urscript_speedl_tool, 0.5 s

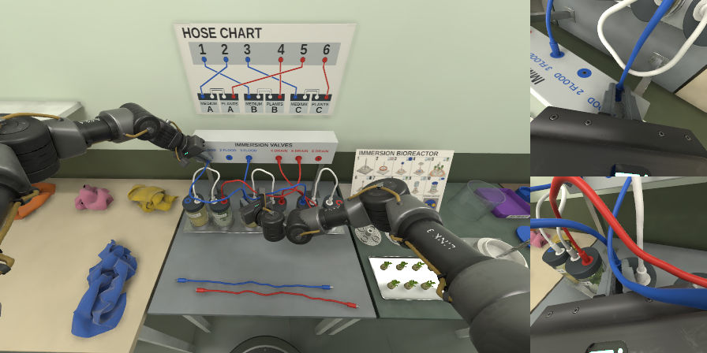R -76 607 480, -49 39 78, 85 0 53, 12. L -229 500 600, 44 81 38, -88 47 1, 12. Base. Head 0 45. Camera 782, 0 71 71, 100 0 0

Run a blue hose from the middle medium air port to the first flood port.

speedl(in_tool([0.000, -0.001, 0.000, 0.01, 0.01, 0.01]), a=5) # right
rq_move(199) # right
speedl(in_tool([-0.001, 0.001, -0.001, 0.00, 0.00, -0.01]), a=5) # left
rq_move(192) # left
set_base([-0.001, 0.000, 0.002])
set_head([0.00, 0.00])
